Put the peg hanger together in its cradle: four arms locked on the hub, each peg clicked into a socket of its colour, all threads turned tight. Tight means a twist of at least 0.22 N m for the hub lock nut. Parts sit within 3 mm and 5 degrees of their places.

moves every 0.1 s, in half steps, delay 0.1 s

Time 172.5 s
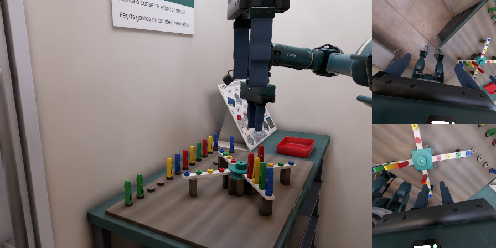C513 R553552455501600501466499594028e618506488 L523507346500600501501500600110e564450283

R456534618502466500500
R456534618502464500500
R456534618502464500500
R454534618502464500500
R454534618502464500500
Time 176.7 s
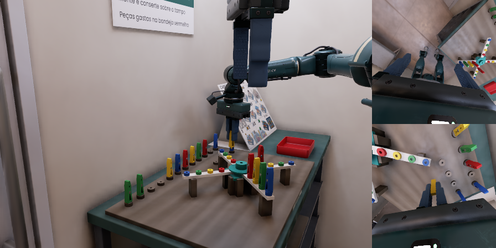C513 R545569485500600502440499580011e617506488 L523507346500600500501500600110e564450283

R555476390498534498500e534494498
R553476391498532500500
R553478393498532500500
R552480397498530500500
R542490418498524500500
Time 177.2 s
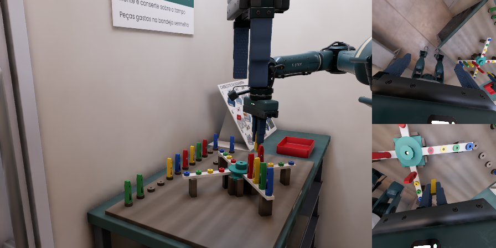C513 R560563456500600502466498594011e626503487 L523507346500600500501500600110e564450283

R529502443498518498500
R514512469
R503514488
R500510498
hold
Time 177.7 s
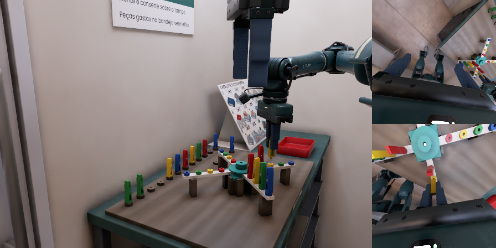C513 R565564446501600501476499597011e625503487 L523507346500600500501500600110e564450283

hold
R500500500
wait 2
R500508500
R500516498
R498514498
R498510500
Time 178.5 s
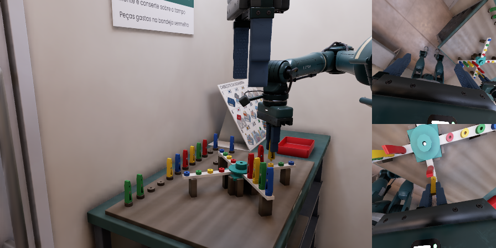C513 R565566445501600501476499597011e625503487 L523507346500600500501500600110e564450283

R500508500
R500506500
R500508500
R500512500
R500516500
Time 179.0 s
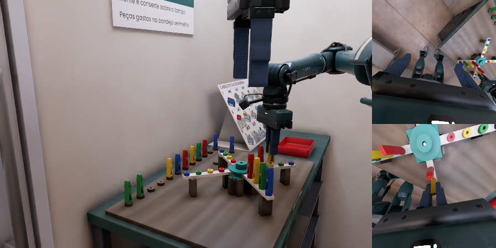C513 R565568445501600501476499597011e624503487 L523507346500600501501499600110e564450283

R500522500
R500526500
R500530500
R500524500498500500500
hold
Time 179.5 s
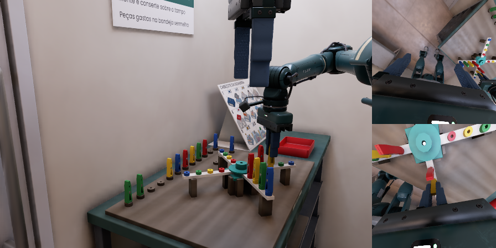C513 R565569445501600502476499597011e624503488 L523507346499600501501499600110e564450283

hold
R500512500
R500504500498500500517
R500500500
R500500500500500500500
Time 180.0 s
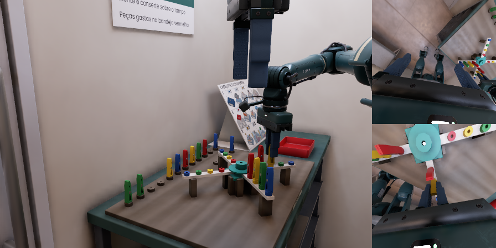C513 R565569445501600501477500597018e625503487 L523507346500600500501500600110e564450283

hold
R500496500
R500484500
R498464500
R496436504500498500500
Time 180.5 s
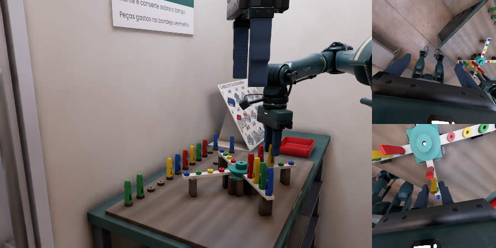C513 R565567445501600501477499597028e625503487 L523507346500600500501500600110e564450283

R487418509500496500500
R457440523500484500500
R427476540500472500500
R410506550500468498500
R405522553500466500500
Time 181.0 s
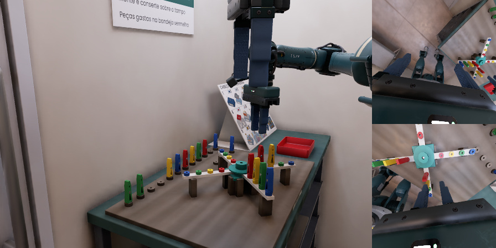C513 R554553452501600501462500593028e619505488 L523507346500600500501500600110e564450283

R405530553500464500500
R405532552502464500500
R405532552502464502500
R405532553502466502500e427522484
R405532553502466500500e426514479
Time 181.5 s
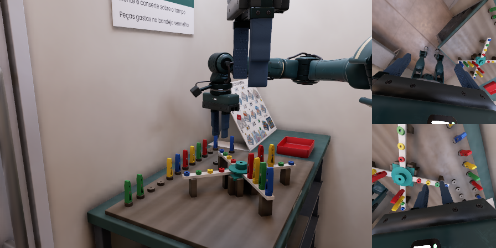C513 R528561466501600500434501575028e600512486 L523507346499600500501500600110e564450283

R405530552502464502500e423516473
R410532550500466502500
R423538543500472502500
R451534527502482502500
R481528512
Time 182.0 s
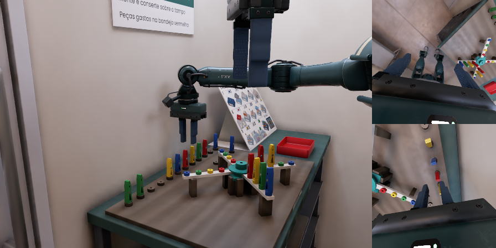C513 R505570479501600499415501553028e580517478 L523507346500600500501500600110e564450283

R495516506
hold
hold
hold
R500514500
R500530500500498500500
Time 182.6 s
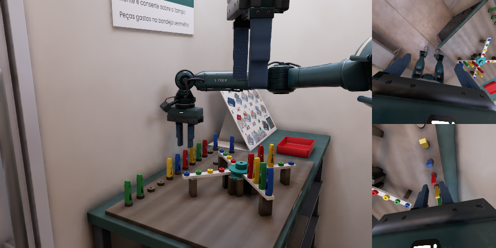C513 R503573480500600500415500552028e577518477 L523507346500600500501500600110e564450283

R500542500
R500546500
R500538500
R500524500
R500510500
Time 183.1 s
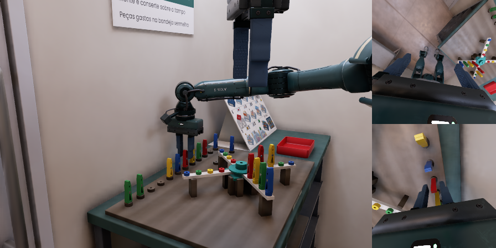C513 R503583480501600500414500551028e577521476 L523507346500600500501500600110e564450283

hold
hold
R500500500500500500472
hold
hold
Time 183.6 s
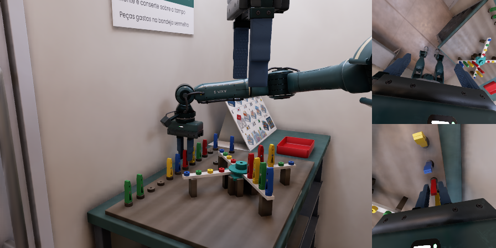C513 R503584480500600500414500551018e577522476 L523507346500600500501500600110e564450283

hold
hold
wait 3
R500484500
R505468493500504500500
R520460464500520500500
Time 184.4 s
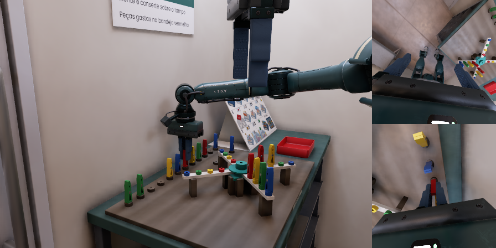C513 R503583480500600500414500551011e577521476 L523507346500600500501500600110e564450283

R538458432500536500500
R550458417500544500500
R554460412498548498500
R555460408498550498500
R555460408500550500500
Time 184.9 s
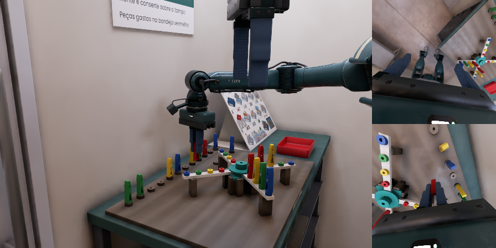C513 R514572463500600501435499576011e585518481 L523507346500600500501500600110e564450283

R553460409500548500500
R550464417498546498500
R538480434498536498500
R525498455498524500500
R513510477498512500500
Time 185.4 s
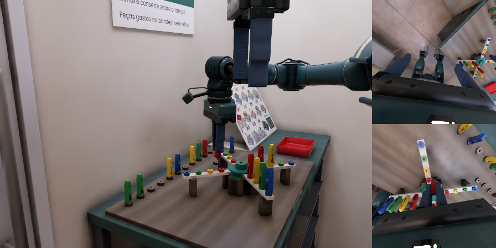C513 R527562440500600501471499596011e587516482 L523507346500600500501500600110e564450283

R505512494
R500508500
hold
hold
hold
hold
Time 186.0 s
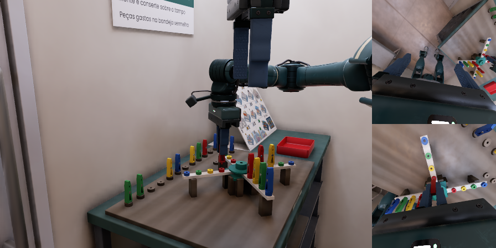C513 R529564438500600501476499597011e587517482 L523507346500600500501500600110e564450283

R500508500
R498516500
R498516500
R500510500
R500506500
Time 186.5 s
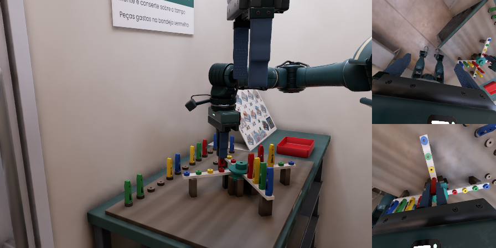C513 R528567438501600501476500597011e587518482 L523507346500600500501500600110e564450283

R500506502
R500510502
R500512500
R500516500
R500522500
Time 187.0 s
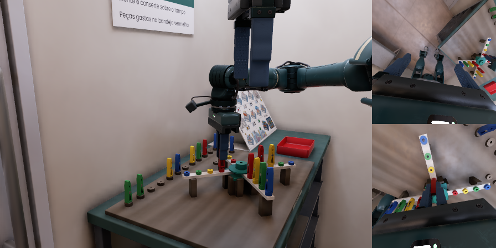C513 R528568438500600501476499597011e587518482 L523507346499600501501499600110e564450283

R500526500
R500530500
R498528500
hold
hold
R500514500e502492502
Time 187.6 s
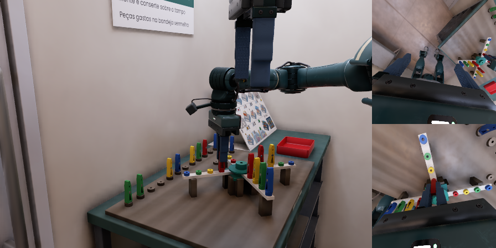C513 R529569438500600501476499597011e587519482 L524507346499600501501499600110e564450283

R500504500500500500517e502492502
R500502500
hold
R500498500
R500496500
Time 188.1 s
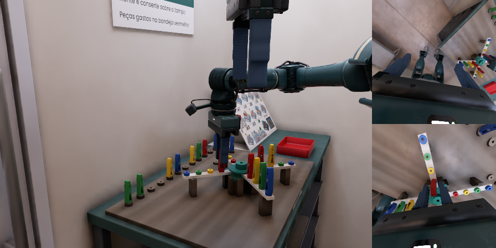C513 R528570438500600501476499597028e587518482 L523507346500600500501500600110e564450283

R498484500
R498466500
R498436500
R494418503500496500500
R467440520500480498500
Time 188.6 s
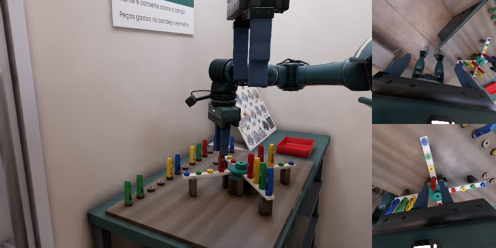C513 R528562438500600501476499597028e587516482 L523507346500600500501500600110e564450283

R440476535500462498500
R425516544500454500500
R420544549500452500500
R420556549500450500500
R420558549502450502500
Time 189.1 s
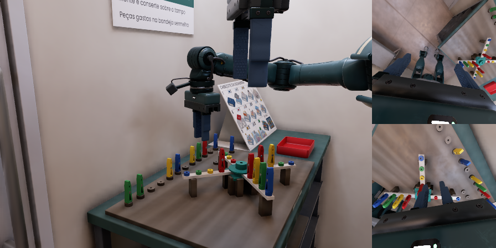C513 R513558447501600500446500584028e578516478 L523507346500600500501500600110e564450283

R422556547502452502500
R428552544502456502500
R446540532502466502500
R465526520502478500500
R483512510
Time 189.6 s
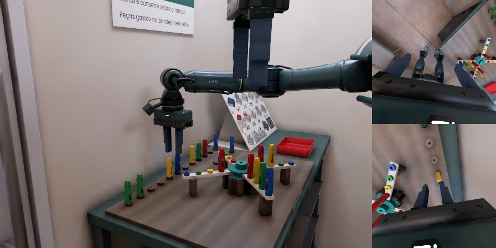C513 R493571459501600500417501556028e566520469 L523507346500600500501500600110e564450283

R494504503500498502500
hold
hold
R500514500
R500530500500502500500
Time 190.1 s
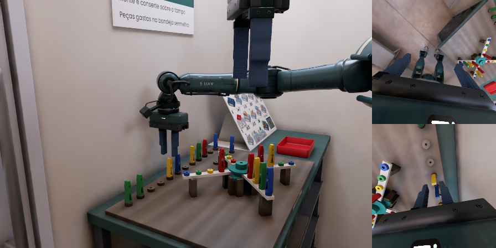C513 R491573460500600500414500552028e565520467 L523507346500600500501500600110e564450283

R500542500
R500546500
R500536500
R500524500
R500510500
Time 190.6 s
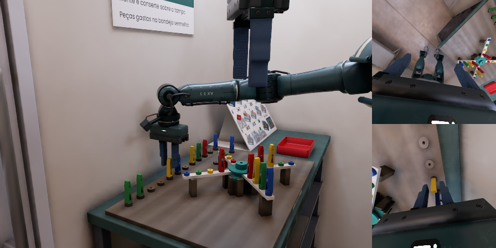C513 R491583460501600500415500553028e565524466 L523507346500600500501500600110e564450283

hold
R500500500500500500472
hold
hold
hold
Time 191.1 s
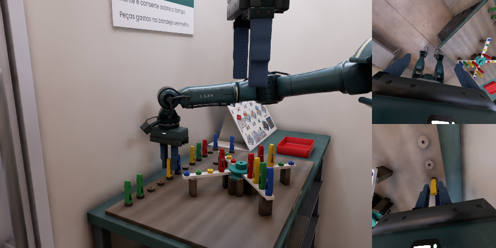C513 R491584460500600500415500553018e565524466 L523507346500600500501500600110e564450283

hold
hold
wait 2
R502484498
R507466495500506500500
R531454473500526500500
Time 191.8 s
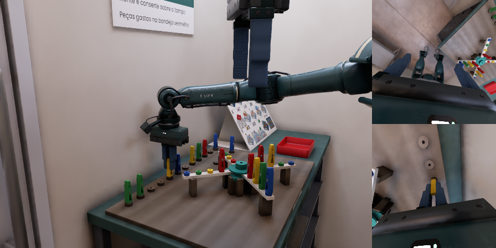C513 R491583460500600500415500553011e565524467 L523507346500600500501500600110e564450283

R560450451500546500500
R578450438500556500500
R580448435500560498500
R580448435498562498500
R576454438498558498500
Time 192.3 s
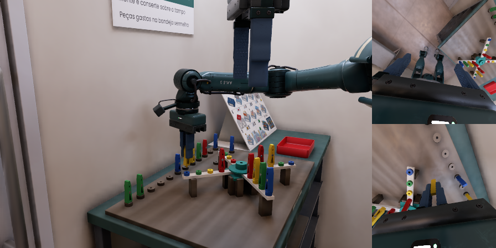C513 R507569447500600502443499582011e575520475 L523507346500600500501500600110e564450283

R560472453498546498500e520484514
R540490466500532500500e511492507
R520506482500516500500e506500503
R507514495
hold
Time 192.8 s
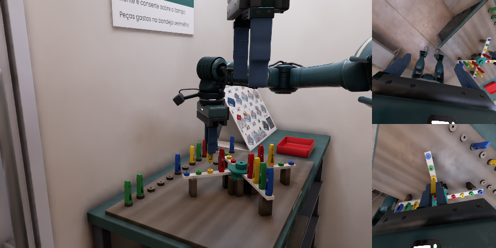C513 R520563436500600502476499597011e580518478 L523507346500600500501500600110e564450283

hold
hold
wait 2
R500508500
R500516500
R500516500
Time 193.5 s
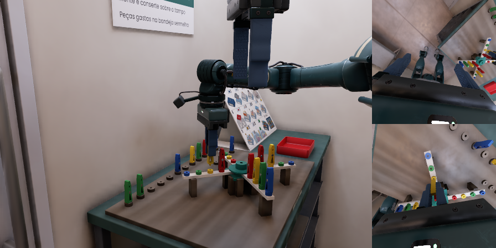C513 R521565436500600501476499597011e580518478 L523507346500600500501500600110e564450283

R500510500
R500508500
R500508500
R500508500
R500512500
